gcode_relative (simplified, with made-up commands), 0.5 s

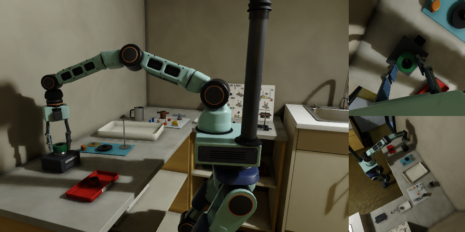R 700 0 102, 0 0 -100, -75 -66 0, 56. Camera 81 944 494, 11 -96 -24, -99 -12 1

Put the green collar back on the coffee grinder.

G91 G1 X0.0 Y-0.3 Z-0.8 A-0.9 B-0.2 C-62.9 S41.7
